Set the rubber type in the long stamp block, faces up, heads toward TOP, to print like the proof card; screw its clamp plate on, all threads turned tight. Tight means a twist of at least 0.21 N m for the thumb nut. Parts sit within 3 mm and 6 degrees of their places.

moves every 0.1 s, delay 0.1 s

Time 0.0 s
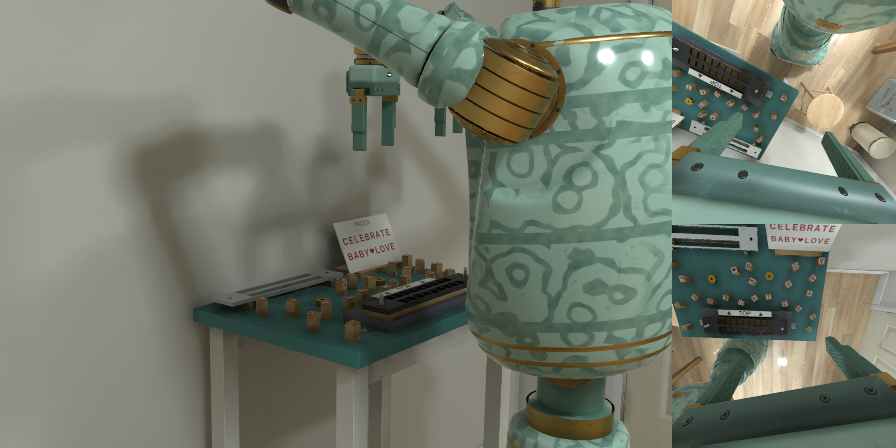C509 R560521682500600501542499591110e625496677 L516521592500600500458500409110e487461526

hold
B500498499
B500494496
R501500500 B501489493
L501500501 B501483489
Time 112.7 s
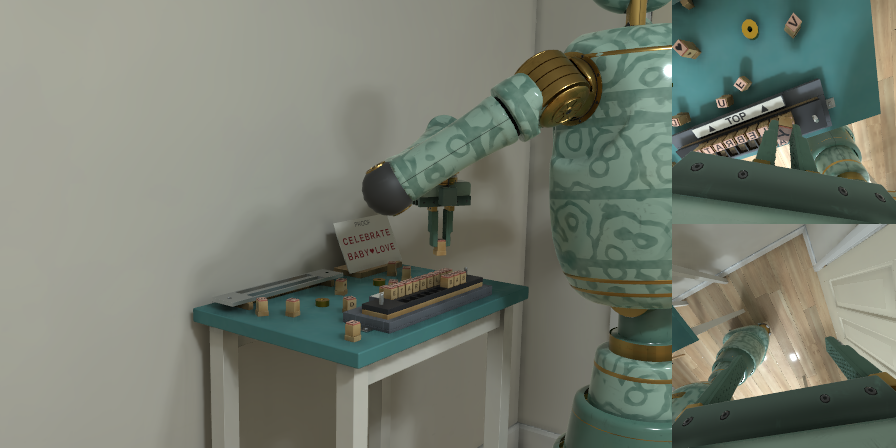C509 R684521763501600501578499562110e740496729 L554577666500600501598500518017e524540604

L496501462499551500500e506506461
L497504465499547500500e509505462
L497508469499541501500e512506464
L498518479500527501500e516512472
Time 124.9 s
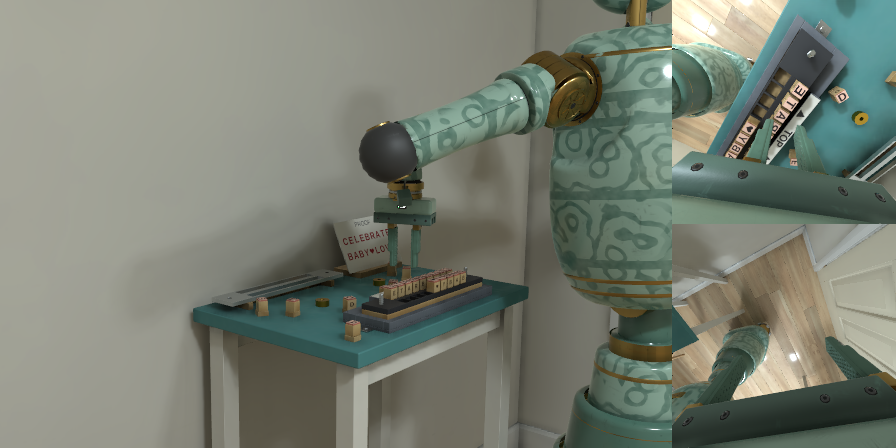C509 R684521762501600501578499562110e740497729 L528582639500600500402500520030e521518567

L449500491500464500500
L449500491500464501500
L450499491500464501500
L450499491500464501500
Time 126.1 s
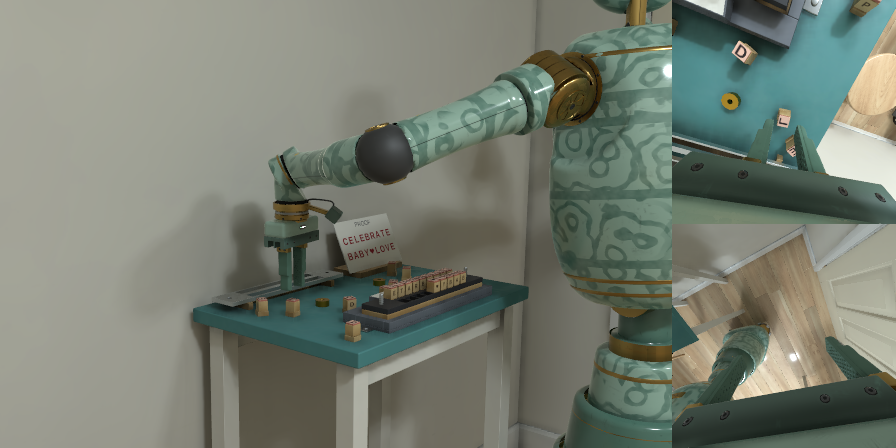C509 R684521762501600501578499562110e740496729 L480591631500600500445500416030e520523572

hold
hold
L500500500
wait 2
L501505500
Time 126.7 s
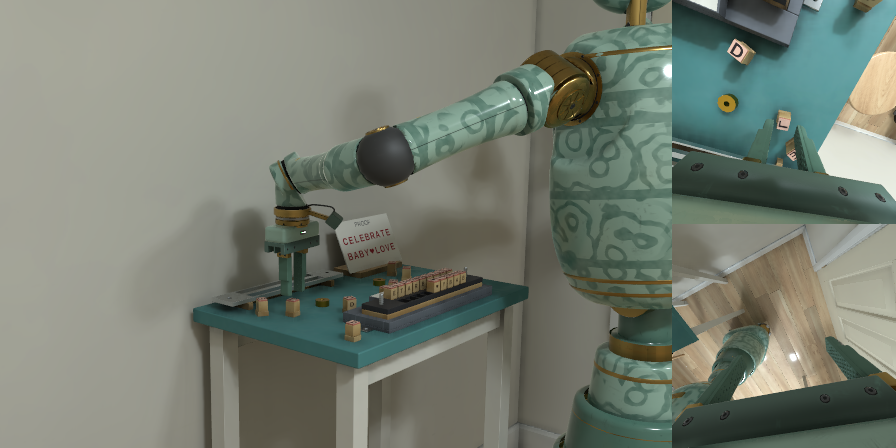C509 R684521762501600501578499562110e740496729 L480592631500600500445500417030e520523572

L501511500
L500513500
L500512500
L500508500500499501500
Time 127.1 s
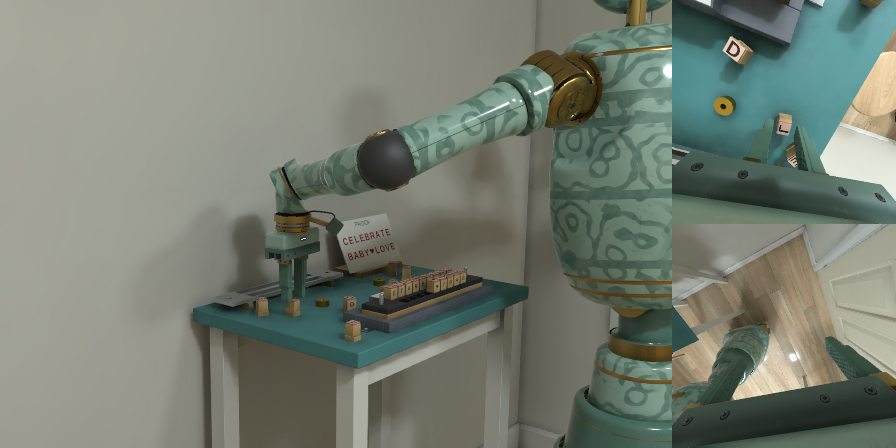C509 R684521762501600501578499562110e740496729 L480596631500600500445500417030e521525573

L500505500
L500502500
hold
hold
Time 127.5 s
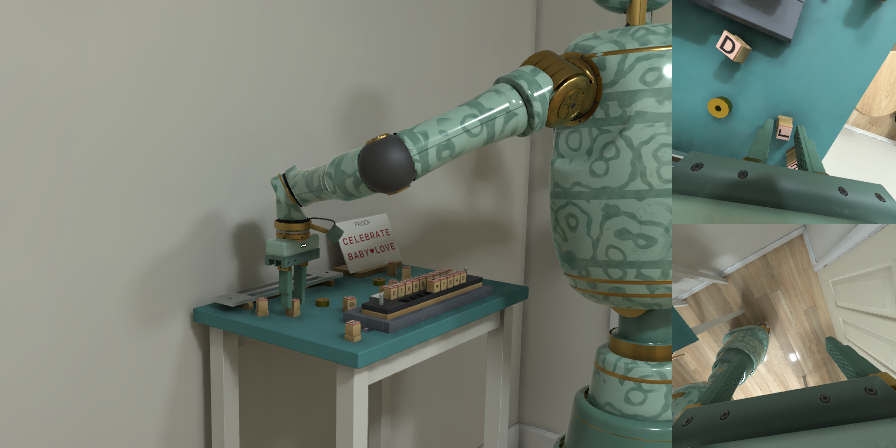C509 R684521762501600501578499562110e740496729 L480599631499600500445500416030e521526573

L500500500500500500470
hold
hold
hold
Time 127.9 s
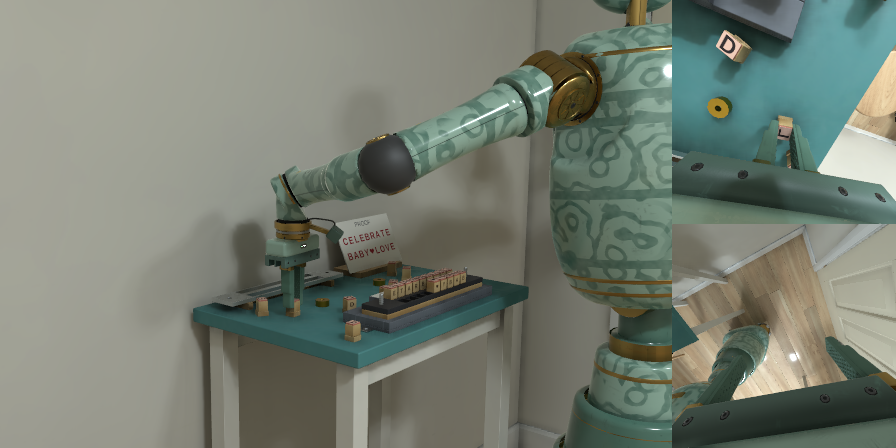C509 R684521762501600501578499562110e740496729 L480599631499600500445500416017e521526573

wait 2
L501490500
L501479500500501500500
L504463500500503500500
L511452501500508499500
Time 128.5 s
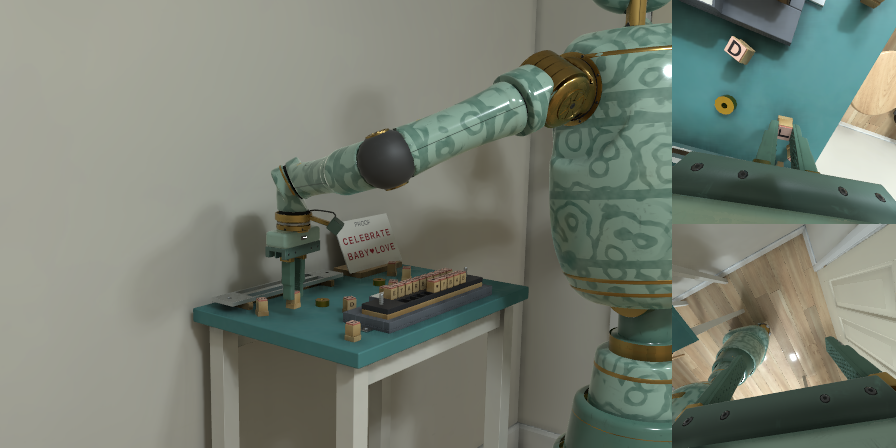C509 R684521762501600501578499562110e740496729 L481591631499600500444499417017e520522571

L525456502500519499500
L538469504500529499500
L548484505499536500500
L552494506500539499500
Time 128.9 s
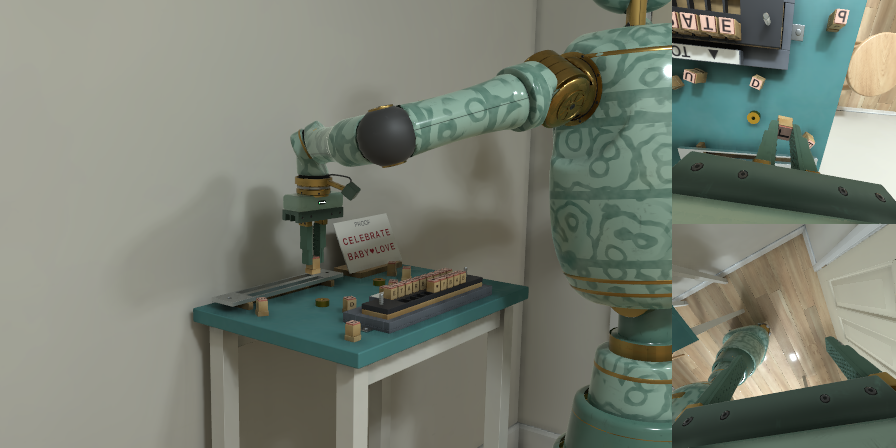C509 R684521762501600501578499562110e740496729 L495577633498600500418499443017e521513565

L553499506500541499500
L553500506500540499500
L553500505500541499500
L553500505500540499500
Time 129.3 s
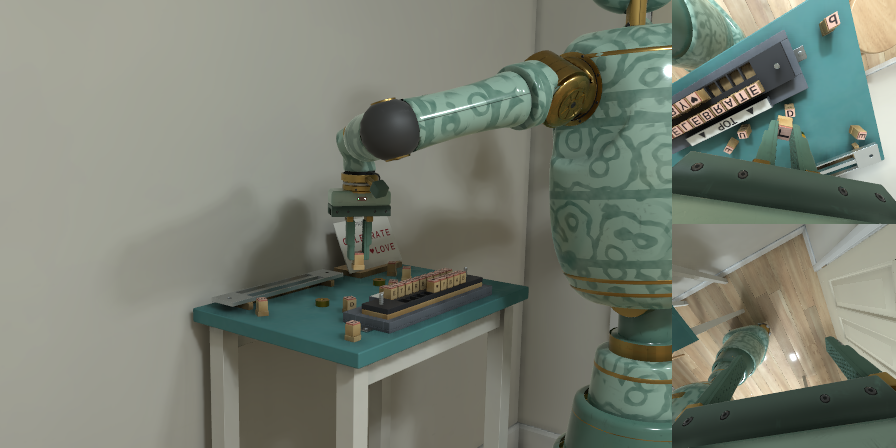C509 R684521762501600501578499562110e740496729 L516577635499600500400499496017e521512563

L554500506500540499500
L552501506499539500500
L546504505500536500500
L540510504500531499500
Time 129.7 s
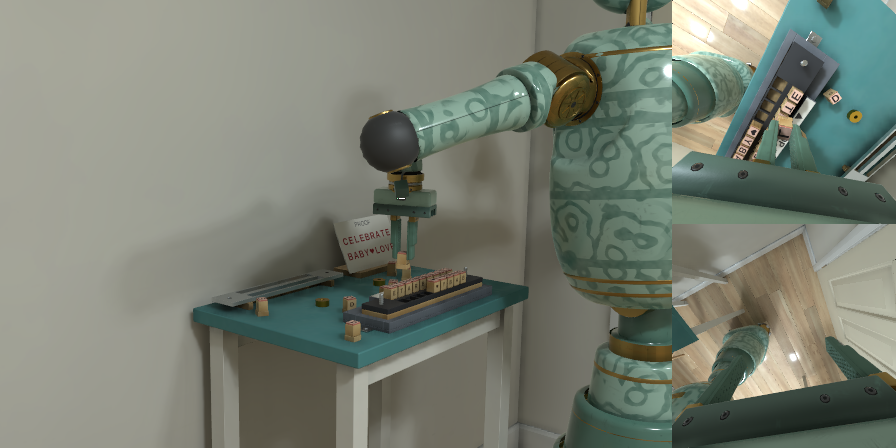C509 R684521762501600501578499562110e740496729 L537578637499600500413499550017e521519567

L525518502500519499500
L511524501500508500500
L503521501500502500500
L501513500
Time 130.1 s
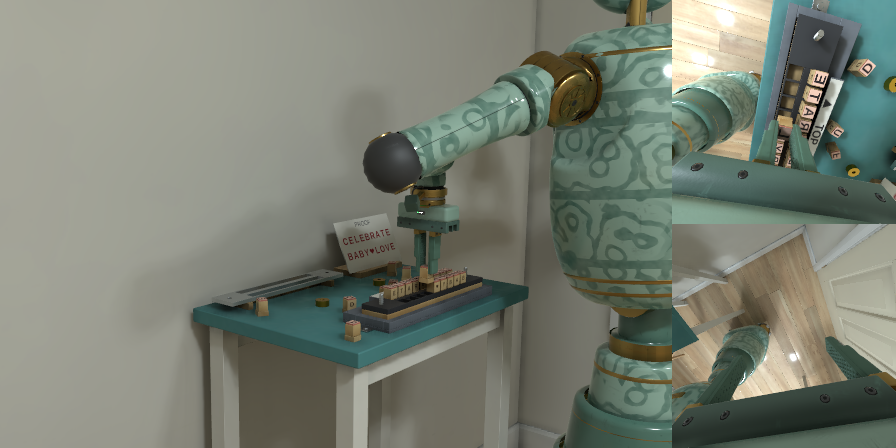C509 R684521762501600501578499562110e740496729 L544585638499600500424500565017e523525569

hold
L500501500
hold
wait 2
L500501499
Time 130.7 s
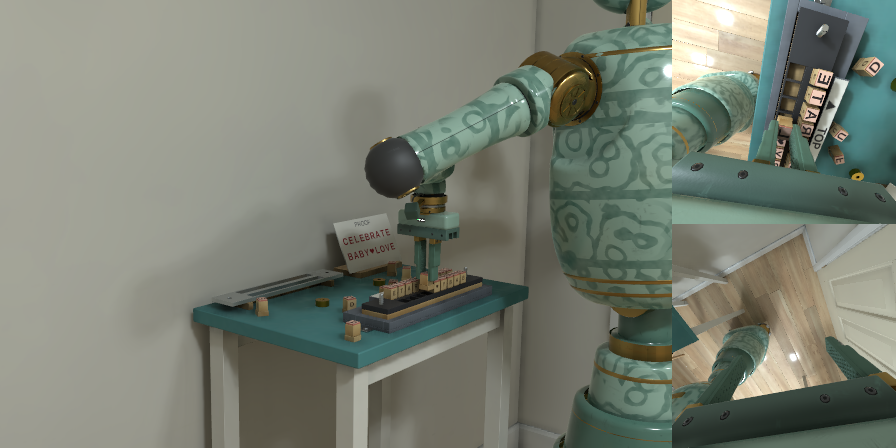C509 R684521762501600501578499562110e740496729 L544588638499600500424500565017e523527569

L500503499
L500505500
L500505500
L500505500
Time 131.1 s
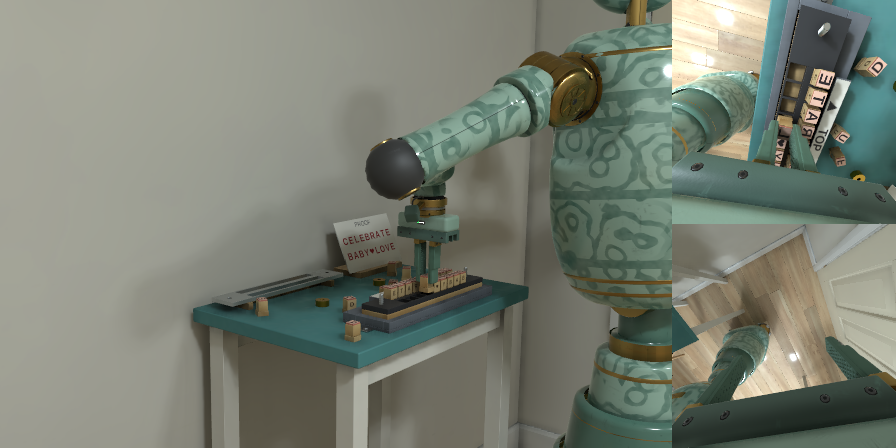C509 R684521762501600501578499562110e740496729 L544589638499600500424500565017e524528569

L500505499
L500506500
L500506500
hold
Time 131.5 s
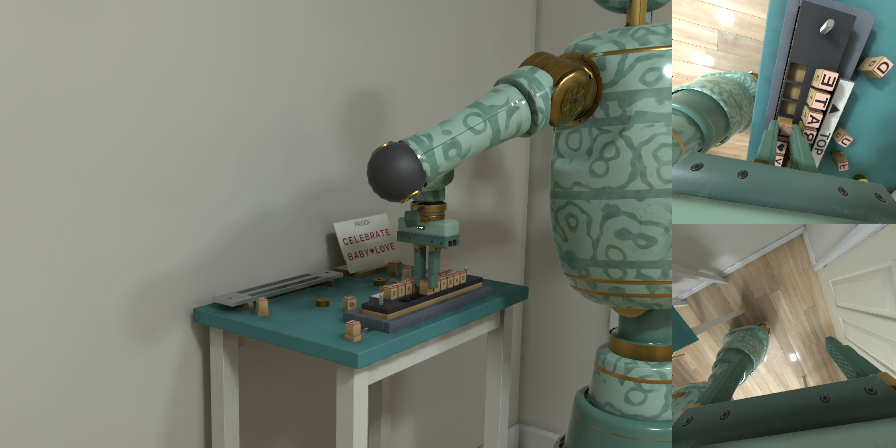C509 R684521762501600501578499562110e740496729 L544592638499600500424500565017e524529569

L500501500500500500510
L500500500500500500504
hold
hold
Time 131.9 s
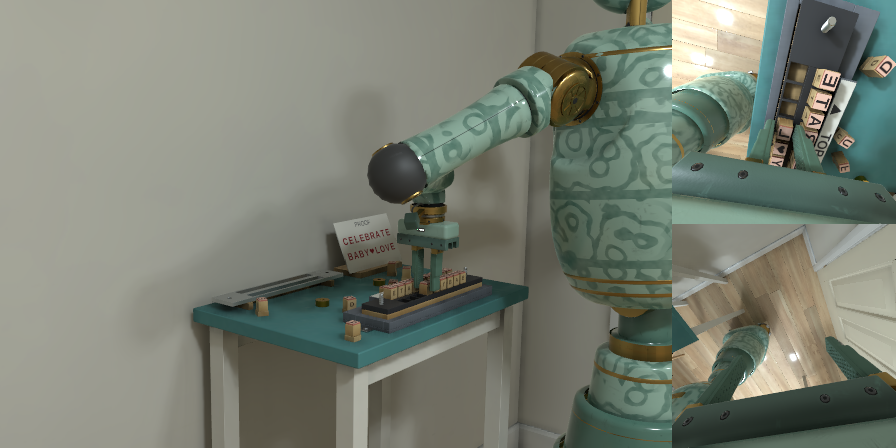C509 R684521762501600501578499562110e740496729 L544592638499600500424500565021e524529569

hold
hold
L500490499
L500480502500500500509
L498474514500498500500
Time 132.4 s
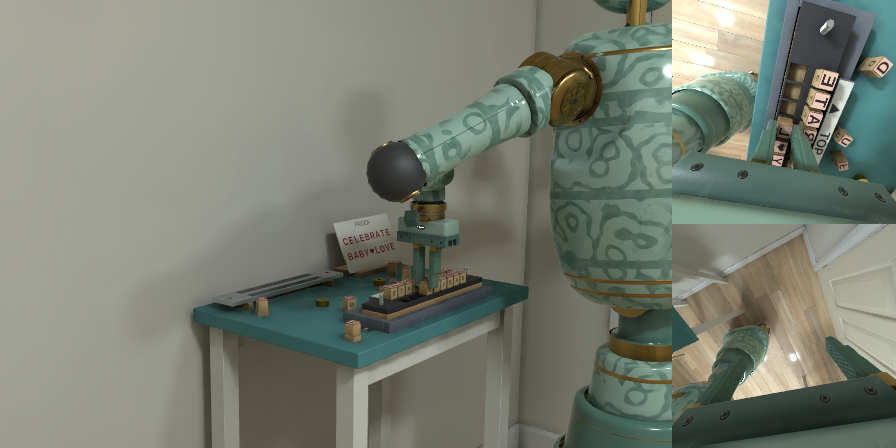C509 R684521762501600501578499562110e740496729 L544590638499600500424500565021e524529569

L496475528500495500500
L493485545500491500500
L491494557500489500500e498525557
L491499563500488500500
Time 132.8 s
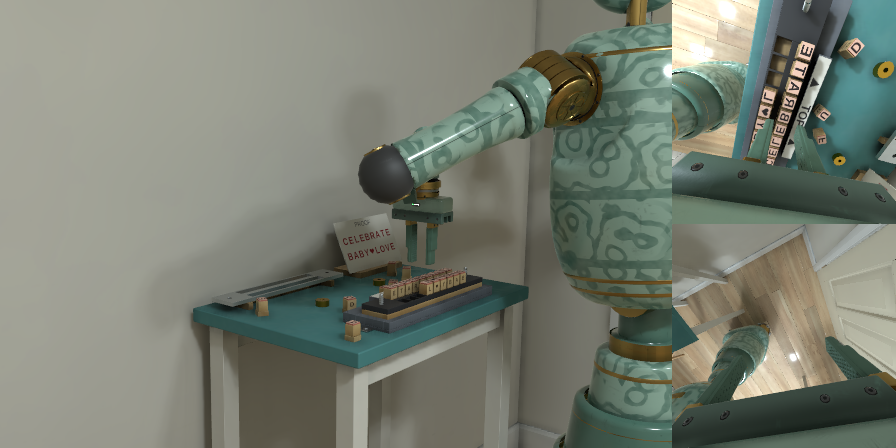C509 R684521762501600501578499562110e740496729 L541582655500600500417500556030e521534586

L491500564500488500500
L491500564501488501500
L490500564501488501500
L490500565501488501500e515504560
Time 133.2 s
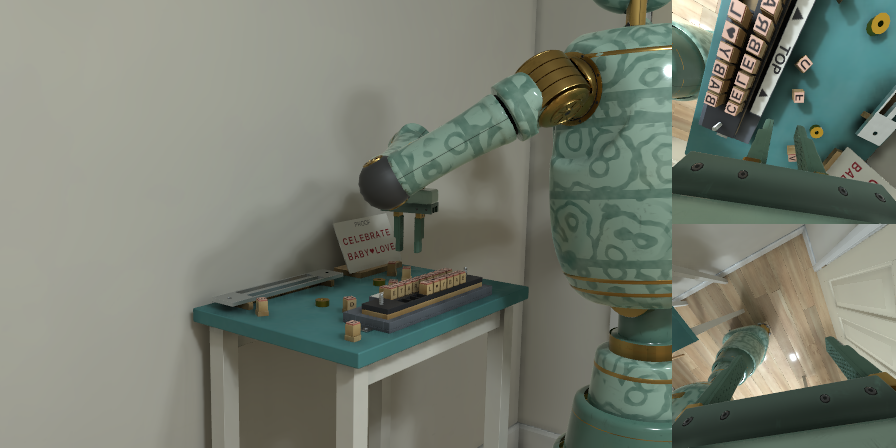C509 R684521762501600501578499562110e740496729 L537581682500600499409500540030e523537612

L490500564501488500500e519502558
L491503562501488500500
L491508558501488501500
L494519542501492501500
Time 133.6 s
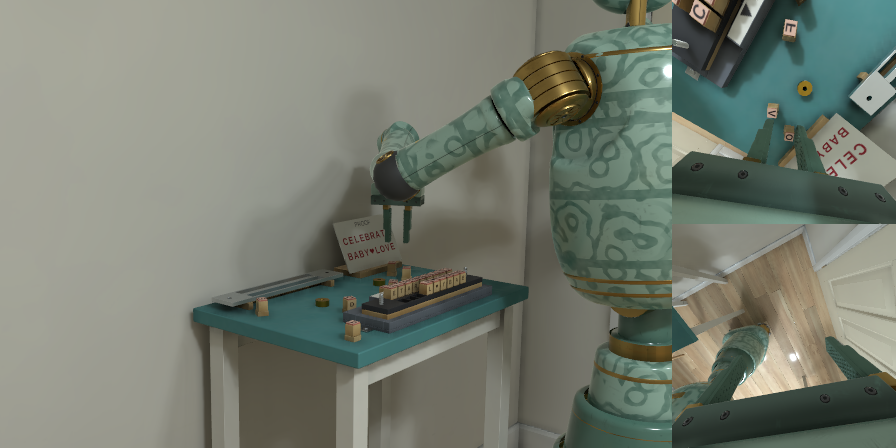C509 R684521763501600501578499562110e740497729 L534582705500600499404501527030e530537631

L496527524501495501500
L497525509
L498516502
L500508499
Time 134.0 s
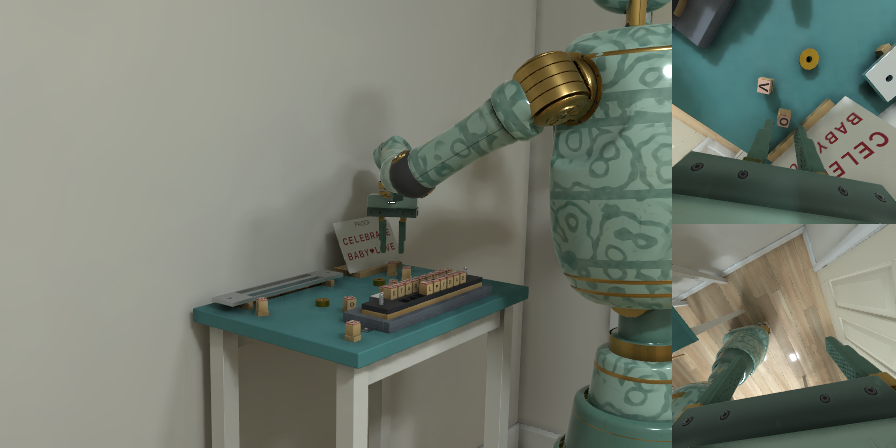C509 R684521763501600501578499562110e740497729 L533591714500600499402500520030e538538642

hold
L500501500
hold
hold
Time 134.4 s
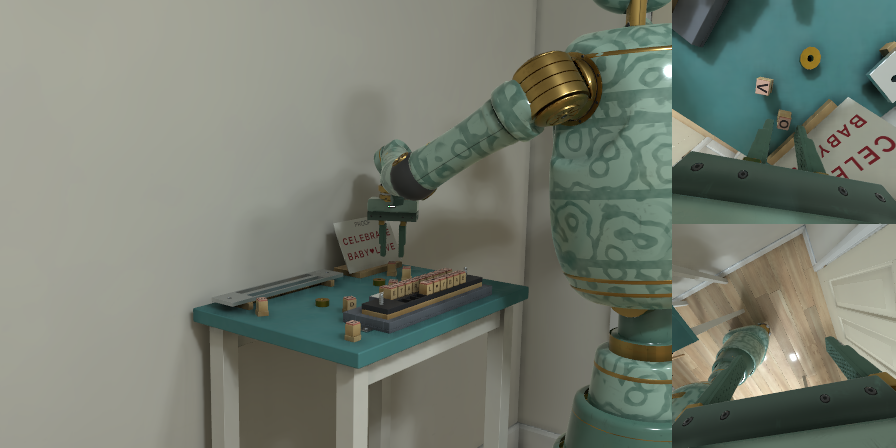C509 R684521763501600501578499562110e740497729 L533592714499600500402499520030e538539642

hold
L500505499
L500511499
L500514499501500500500
L500512499
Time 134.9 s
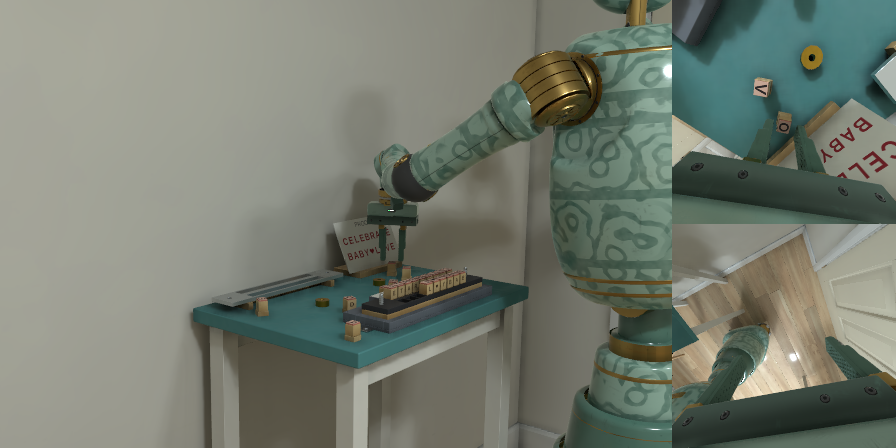C509 R684521763501600501578499562110e740497729 L533595714499600500402499520030e539539642

L500508499
L500505500
hold
hold
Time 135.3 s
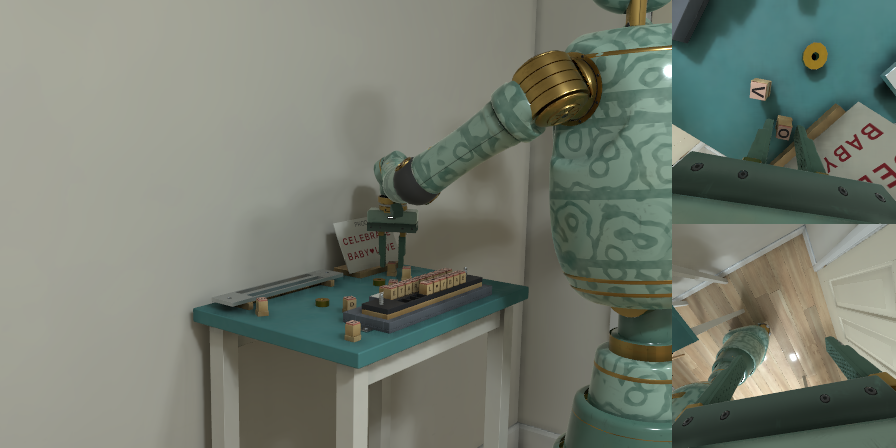C509 R684521763501600501578499562110e740497729 L533599714499600500402499520030e540541642

hold
L500499499500500500470
hold
hold
L500500500
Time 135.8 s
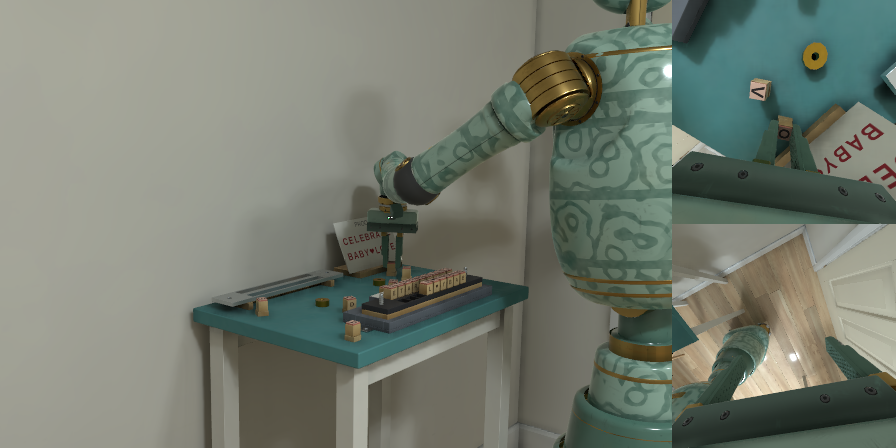C509 R684521762501600501578499562110e740497729 L533599714499600500402499520017e540541641

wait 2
L500490500
L500478498
L500461493500501499500
L502452485500503499500
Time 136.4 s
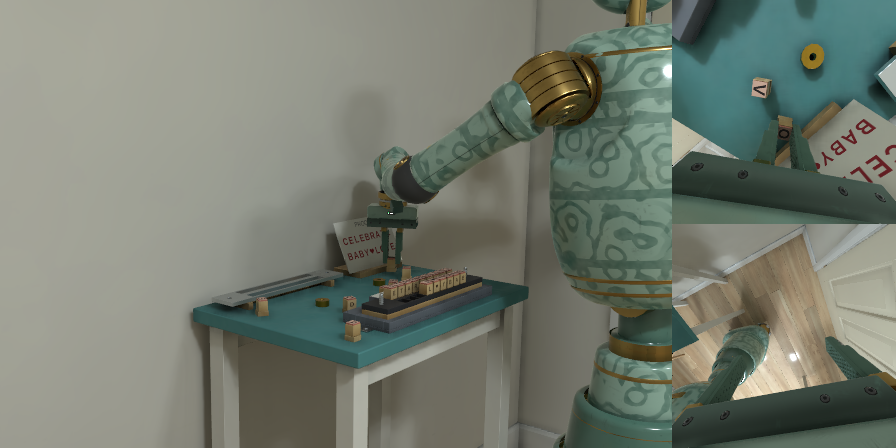C509 R684521763501600501578499562110e740497729 L532594714499600501402499520017e539540641

L503456468500506500500
L505470450499509500500
L506486439498510499500
L506495435498511499500
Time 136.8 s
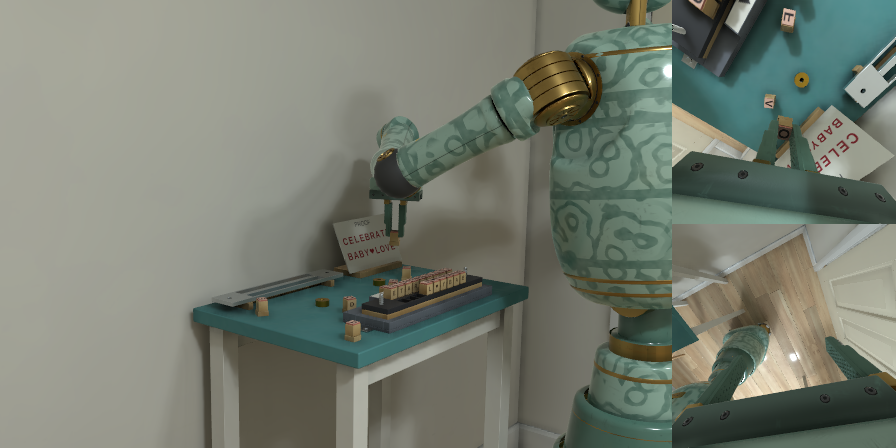C509 R684521763501600501578499562110e740497729 L534577699499600502404498529017e526536624

L507500434499512499500e485501440
L507501433499512499500e489499438
L507501433499512499500e493495437
L506500434499511499500e497489439
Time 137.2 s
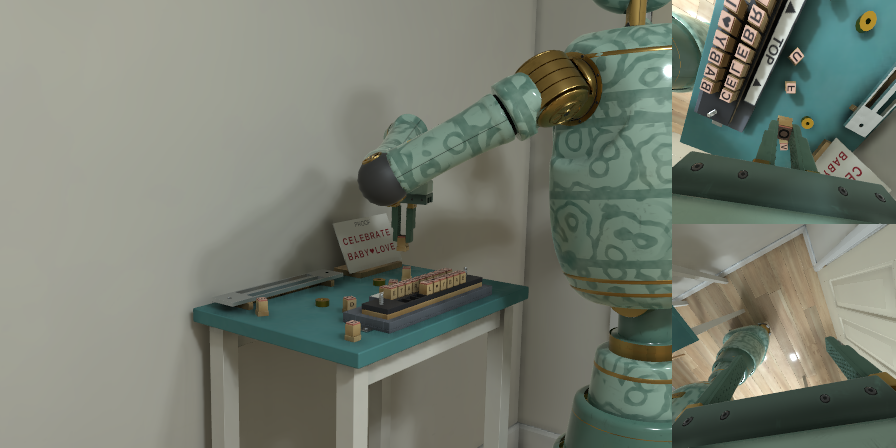C509 R684521763501600501578499562110e740497729 L536577675499600501410499543017e521536605

L506500434499511500500
L507501435499511500500
L507503439499511500500
L505507447499510499500
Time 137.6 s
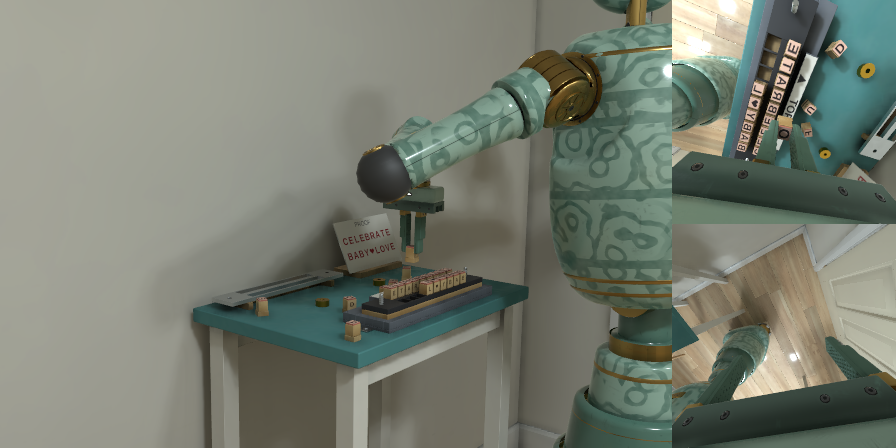C509 R684521762501600501578499562110e740496729 L539577645499600501419499558017e522526572

L503517465499507499500
L502525483
L501522495
L500514499
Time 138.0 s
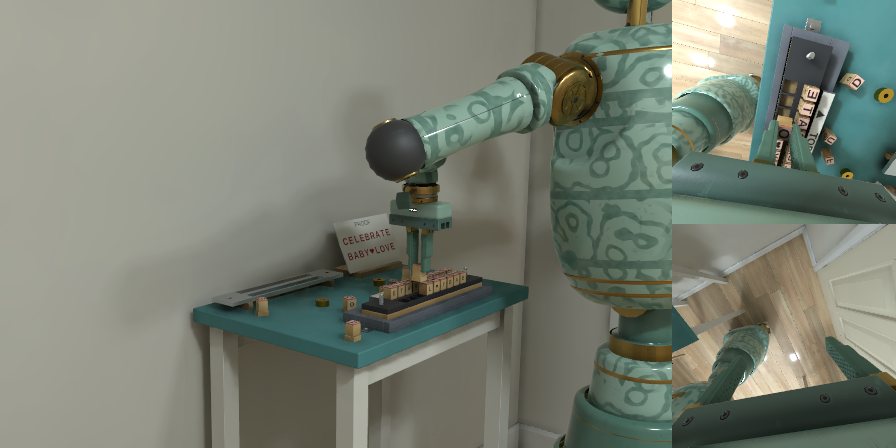C509 R684521762501600501578499562110e740496729 L540584633500600500424500565017e524520563

hold
hold
hold
L500500500
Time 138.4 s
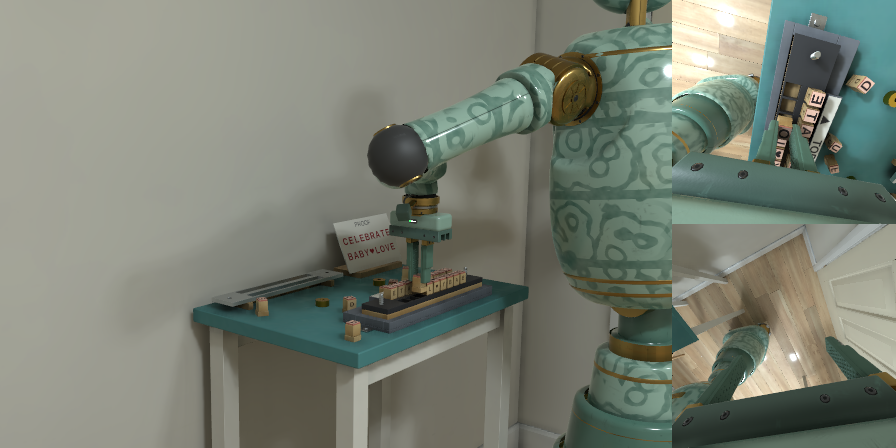C509 R684521762501600501578499562110e740496729 L540587633500600500424500564017e524522563

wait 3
L500501500
L500503500
L500504500500500501500
L500505500
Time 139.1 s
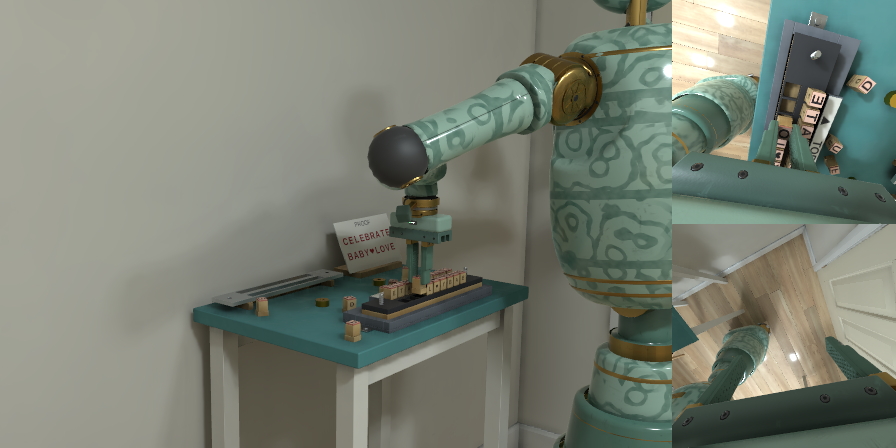C509 R684521762501600501578499562110e740496729 L540588633500600500424500565017e524522563

L500506500
L500506500
L501505499
L501505499
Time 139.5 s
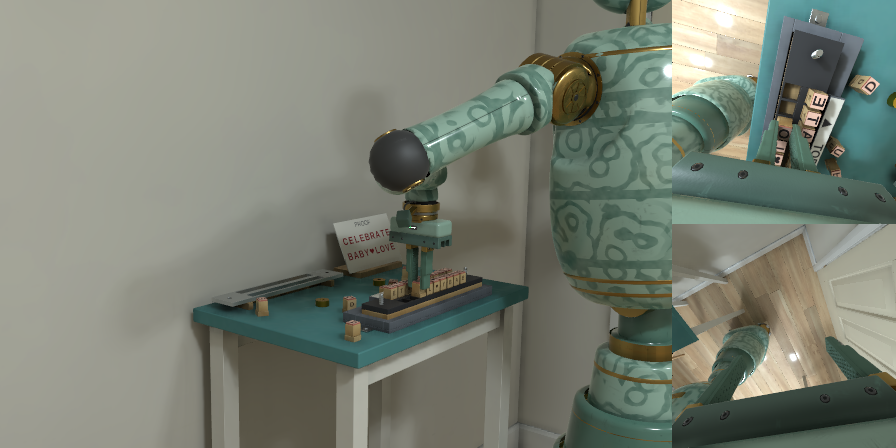C509 R684521762501600501578499562110e740496729 L540591633499600500424499565017e525524563

L500504500
L500502500500500500510
L500500500500500500504
hold
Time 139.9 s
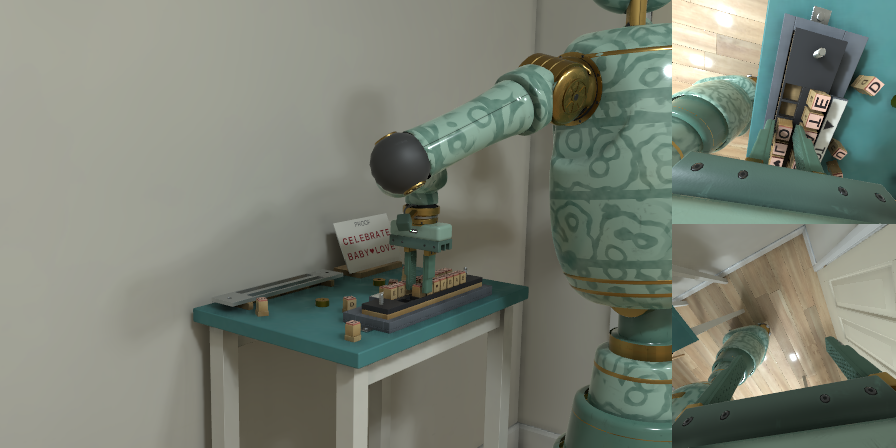C509 R684521762501600501578499562110e740496729 L540592633499600500424499565027e525525563

hold
hold
hold
L500491499
L500482501
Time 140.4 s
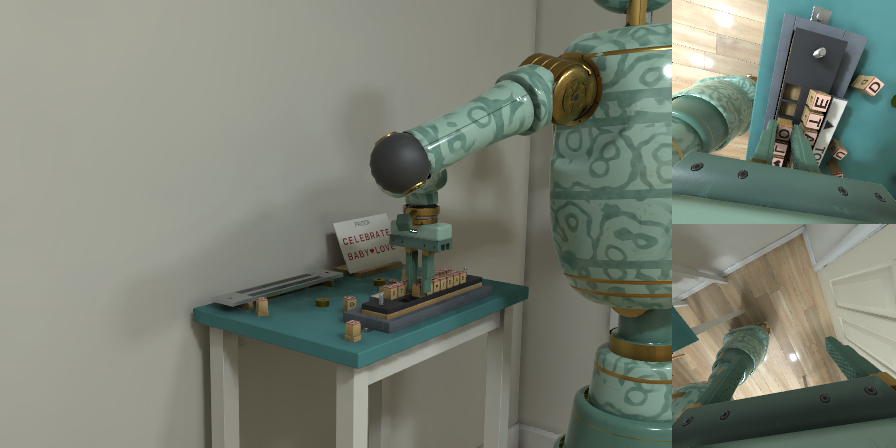C509 R684521762501600501578499562110e740496729 L540591633499600500424499565021e525524563

L500476510500498499500
L500475522500495499509
L500483538500491500500
L500494552499488500500
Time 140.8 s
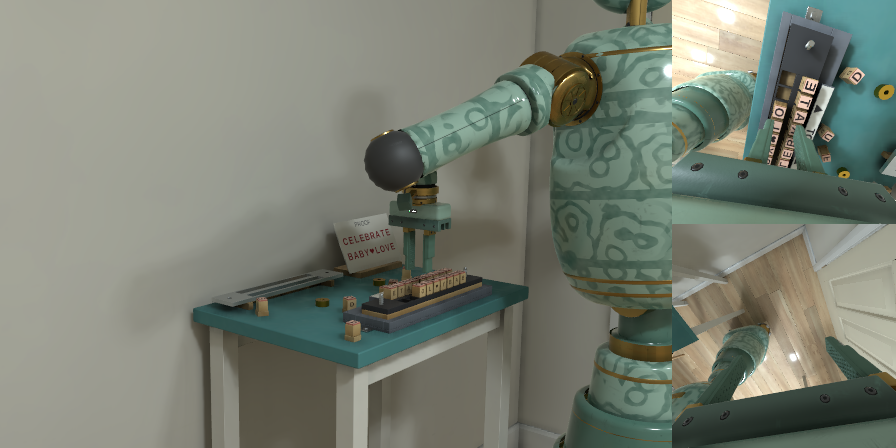C509 R684521762501600501578499562110e740496729 L540582639500600500420500561030e523524567

L500499559500487500500
L500500561500487501500e500524563
L501500560500486501500e504518561
L501500560501486500500
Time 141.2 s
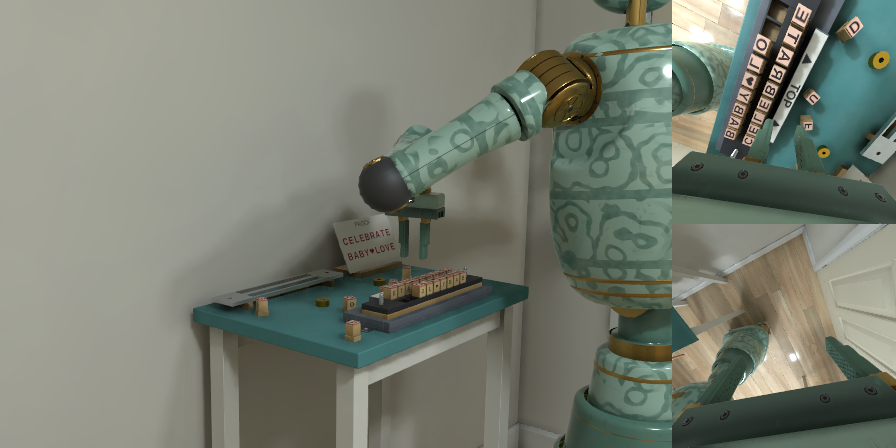C509 R684521762501600501578499562110e740496729 L540582667499600499409500542030e522538598

L500499559501486500500
L500501559501486500500
L500505557501487500500
L500512551501488500500e521508545
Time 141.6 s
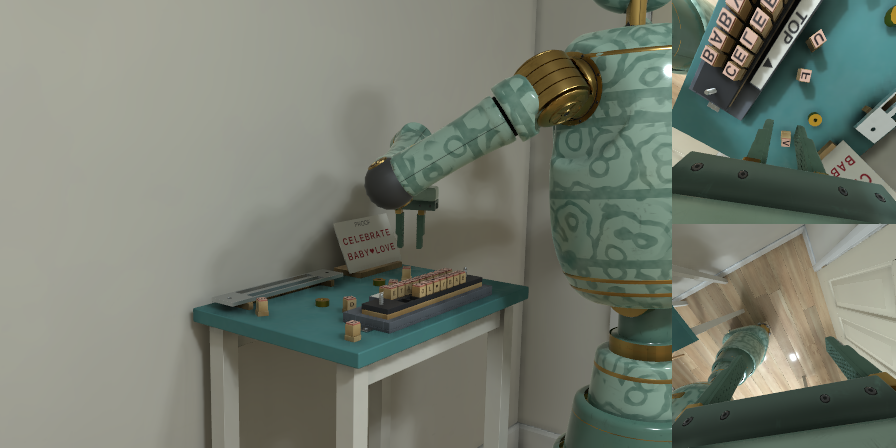C509 R684521762501600501578499562110e740496729 L540582688500600499404500526030e525539616

L500520535501491501500
L500525518
L499522506
L499515500501499500500
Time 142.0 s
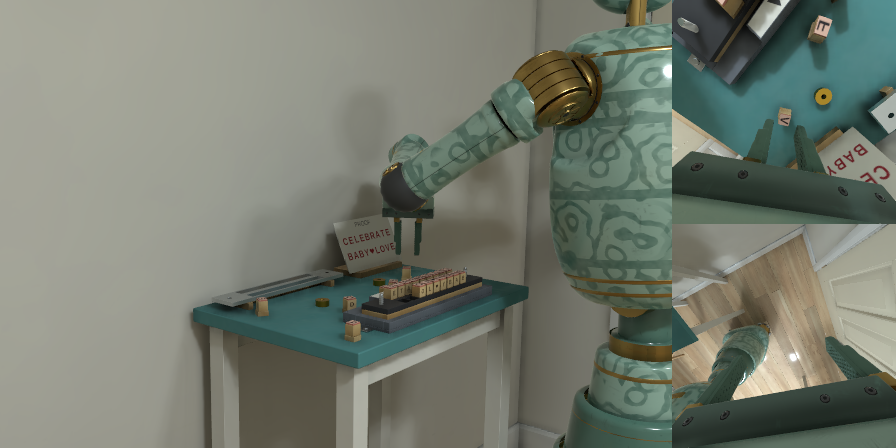C509 R684521763501600501578499562110e740497729 L540591701499600499401500517030e534543630

L499507499
L500503499
hold
hold
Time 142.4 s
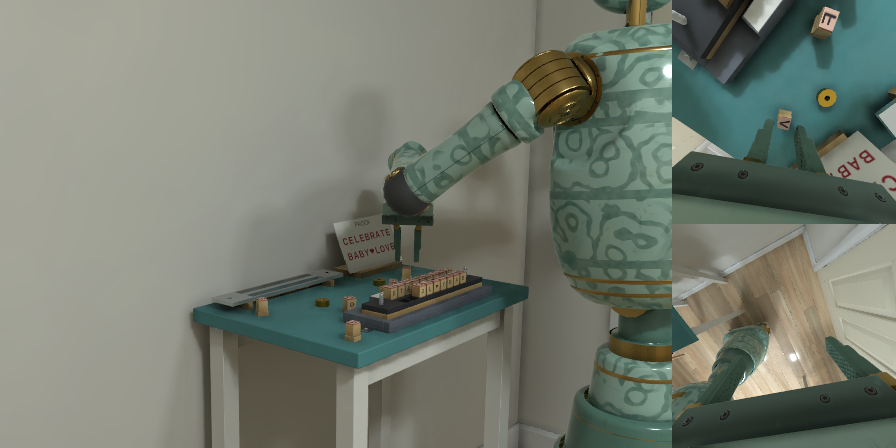C509 R684521763501600501578499562110e740497729 L540592701499600500401500516030e534544629

hold
L500506499
L500511499
L500513499
L500511500
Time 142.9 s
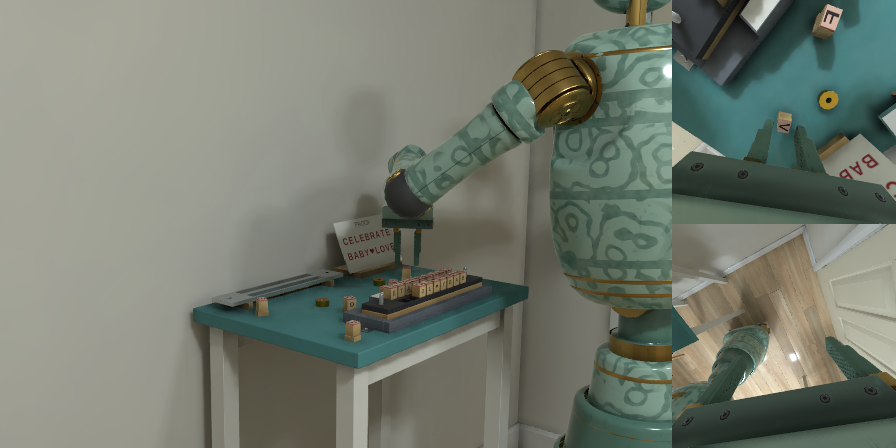C509 R684521763501600501578499562110e740497729 L540596701499600499401499516030e535546629

L500509500
L500505500
L501502500501500500500
hold
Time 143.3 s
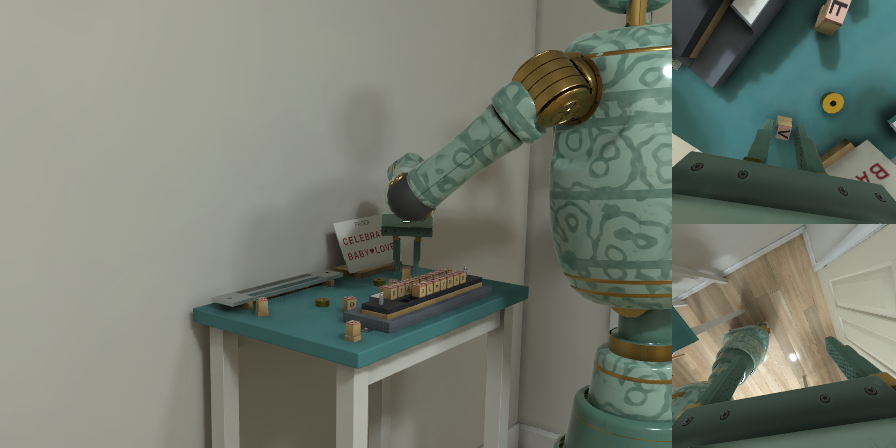C509 R684521763501600501578499562110e740497729 L540599701500600500401500516030e536547629

hold
L500499499500500500470
hold
hold
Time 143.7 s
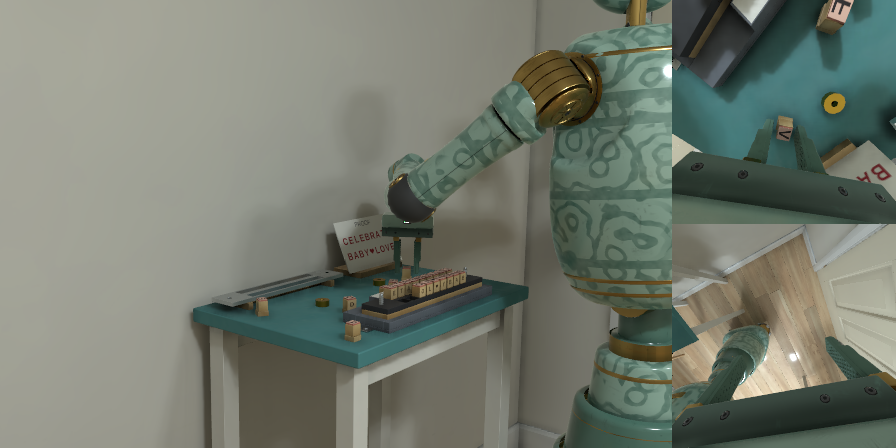C509 R684521763501600501578499562110e740497729 L540599701500600500401499516017e536547628

hold
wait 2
L500491500
L500480499
L499464496500501500500
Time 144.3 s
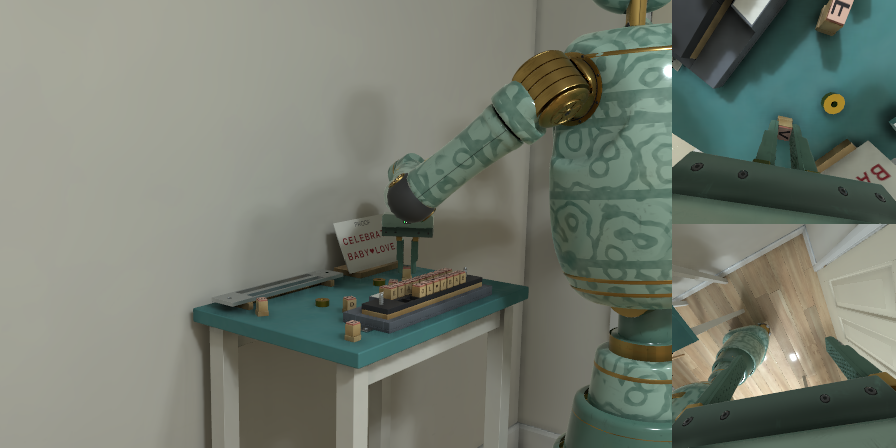C509 R684521763501600501578499562110e740497729 L540598701499600500401499516017e536547628

L499455489500503500500
L499457473500506500500
L498467457499509499500e477485466
L497482445499511499500e481492454
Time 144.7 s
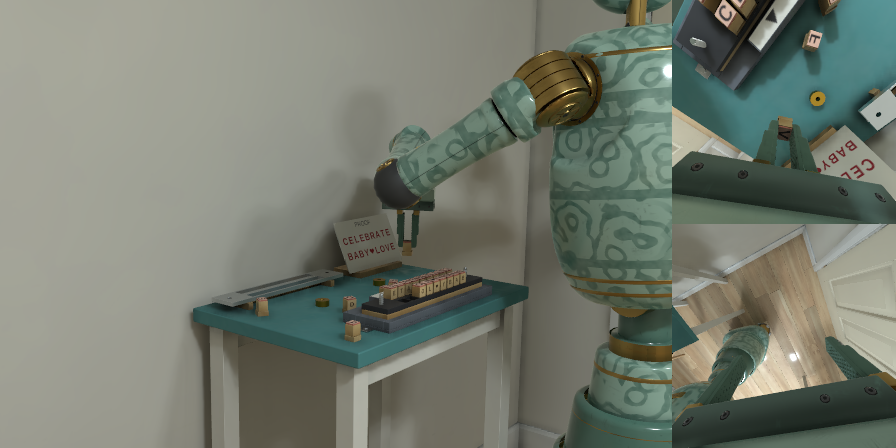C509 R684521763501600501578499562110e740496729 L540580694499600501402498522017e526538620

L497493440499512499500
L497499438499513500500
L497500439499513500500
L497501438499514500500
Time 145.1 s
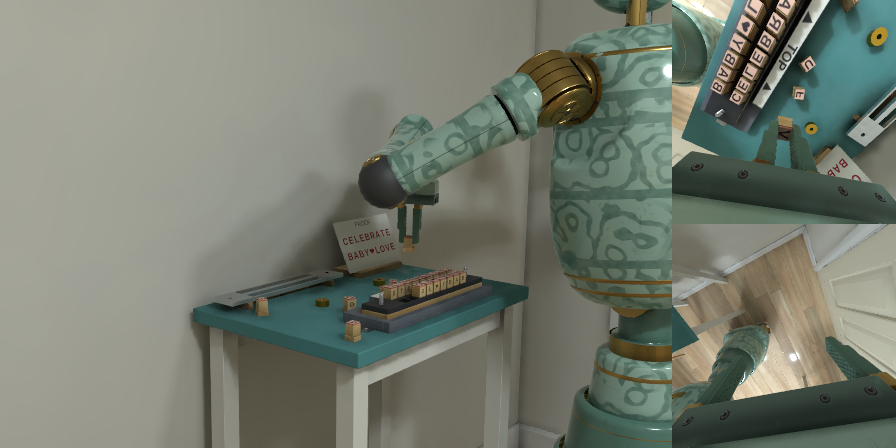C509 R684521763501600501578499562110e740496729 L538577670499600501408499538017e521535597

L497501437499514499500e502485436
L497500438499513499500
L497501439499513500500
L497505445499511500500
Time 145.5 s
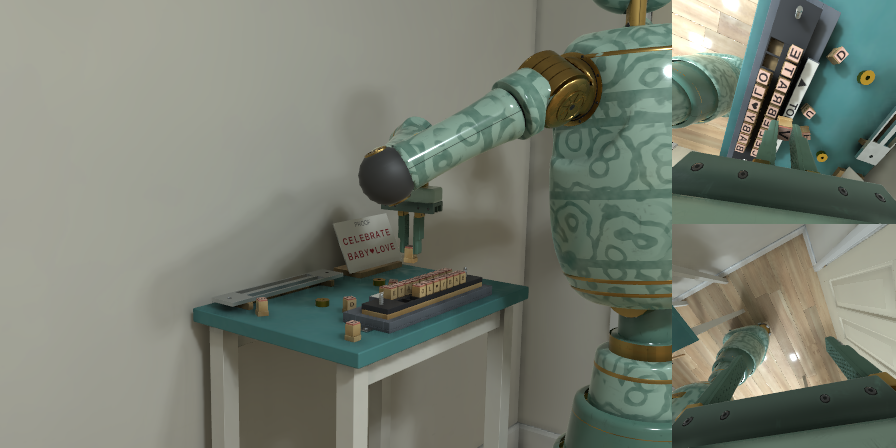C509 R684521762501600501578499562110e740497729 L537577644500600501417499555017e522526570

L498511455499510500500
L498518473
L499523488500503500500
L500519497
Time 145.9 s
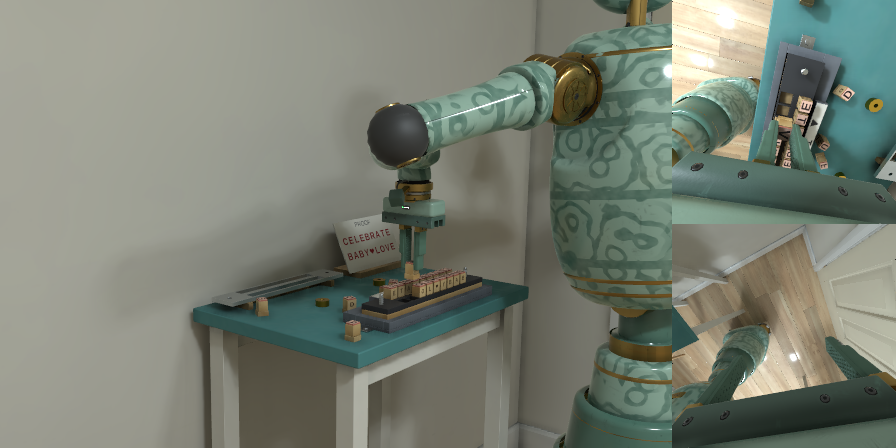C509 R684521762501600501578499562110e740497729 L536583629499600500423499564017e524514559

L500512499
L500505500
hold
hold
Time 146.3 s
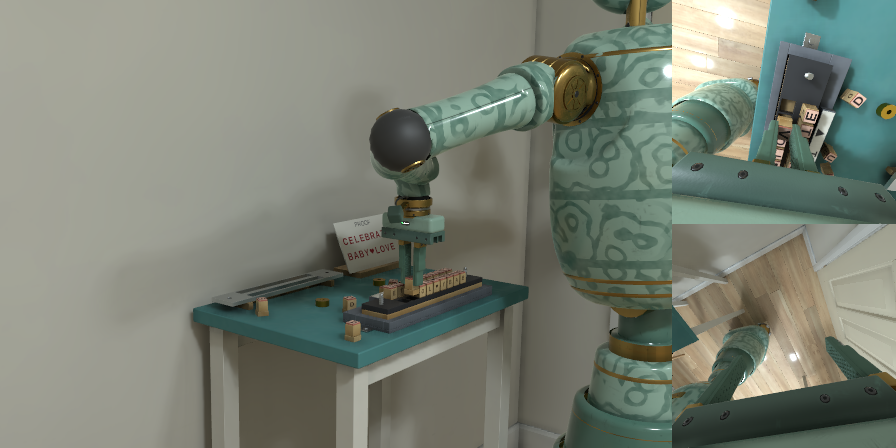C509 R684521762501600501578499562110e740497729 L536588628500600500424499565017e525516559

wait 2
L500501500
L500503500
L500505500499500500500
L500505500
